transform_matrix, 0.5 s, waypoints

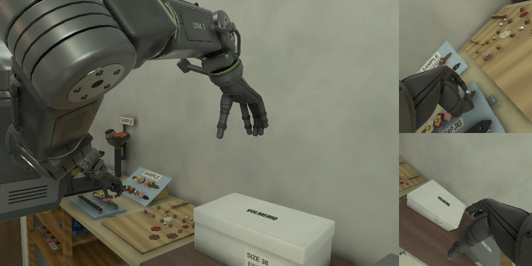R 372 -372 419, 0 0 -100, 100 0 0, 81, tips 13 -10 103, 18 89 104, 3 90 105, -11 90 102, -24 88 86. L 459 329 66, 0 0 -100, -100 2 0, 3, tips 15 -27 90, 15 -46 92, 6 -38 52, -8 -34 48, -18 -33 43. Base. Camera -104 -767 494, 68 72 -13, 73 -68 2
right matrix: 0.000 1.000 -0.002 0.372 1.000 0.000 0.002 -0.372 0.002 -0.002 -1.000 0.419; gripper: 0.081; thumb: 0.013 -0.010 0.103; index: 0.018 0.089 0.104; middle: 0.003 0.090 0.105; ring: -0.011 0.090 0.102; little: -0.024 0.088 0.086
left matrix: -0.020 -1.000 -0.005 0.459 -1.000 0.020 -0.002 0.329 0.002 0.005 -1.000 0.066; gripper: 0.003; thumb: 0.015 -0.027 0.090; index: 0.015 -0.046 0.092; middle: 0.006 -0.038 0.052; ring: -0.008 -0.034 0.048; little: -0.018 -0.033 0.043
base: 0.000 0.000 0.000

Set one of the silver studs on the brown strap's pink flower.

right matrix: 0.000 1.000 -0.002 0.372 1.000 0.000 0.002 -0.371 0.002 -0.002 -1.000 0.419
left matrix: -0.017 -1.000 -0.001 0.475 -1.000 0.017 0.002 0.432 -0.002 0.001 -1.000 0.051; gripper: 0.000; thumb: 0.015 -0.033 0.088; index: 0.017 -0.040 0.088; middle: 0.006 -0.038 0.053; ring: -0.008 -0.035 0.047; little: -0.018 -0.034 0.043
